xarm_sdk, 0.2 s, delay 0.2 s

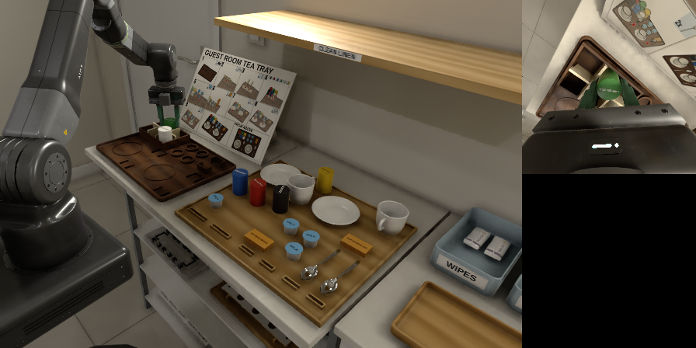R 599 295 923, 0 0 -100, 64 -77 0, 41. Base. Camera -119 -700 1459, 66 54 -52, 65 -76 4
arm.set_servo_cartesian([599.4, 295.5, 923.2, 179.9, -0.1, 39.7])
arm.set_gripper_position(319)
base.move(0.0, 0.0, 0.0)

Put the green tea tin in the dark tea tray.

arm.set_servo_cartesian([599.6, 295.8, 922.2, 179.8, 0.0, 39.7])
arm.set_gripper_position(412)
base.move(0.1, -0.1, 0.0)
